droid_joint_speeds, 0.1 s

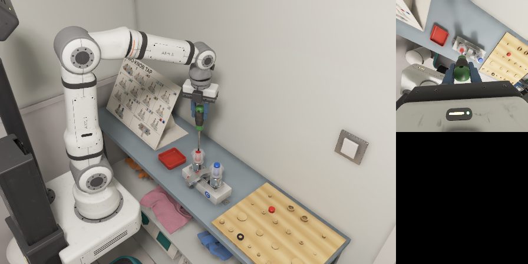R joints 13 -1 111 1 69 -44, 445 -86 1166, 2 2 -100, 51 -86 -1, 31. Torso joints 513. Base. Camera -249 -807 1873, 54 57 -62, 74 -68 2

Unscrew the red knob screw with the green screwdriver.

[-0.03, -0.03, 0.03, -0.05, -0.04, 2.20, 0.80, 0.000, 0.000, 0.000, 0.00]
